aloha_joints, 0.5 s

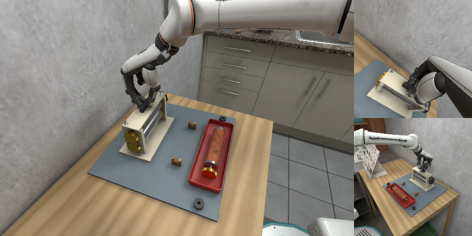R joints 33 29 72 2 54 -41, 706 -347 168, -1 0 -100, 97 -24 -1, 8, tips 21 50 176, 33 79 178, 8 80 177, -14 61 80, -31 60 72. Torso joints 436. Base. Camera 551 127 532, 7 -74 -67, -99 -10 0
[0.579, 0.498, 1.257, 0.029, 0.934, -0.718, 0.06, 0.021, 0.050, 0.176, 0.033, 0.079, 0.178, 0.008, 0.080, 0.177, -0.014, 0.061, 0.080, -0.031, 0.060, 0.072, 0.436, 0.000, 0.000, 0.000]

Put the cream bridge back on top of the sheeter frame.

[0.578, 0.497, 1.266, 0.035, 0.924, -0.717, 0.00, 0.022, 0.050, 0.176, 0.034, 0.079, 0.178, 0.009, 0.079, 0.177, -0.015, 0.061, 0.080, -0.030, 0.059, 0.073, 0.436, 0.000, 0.000, 0.000]
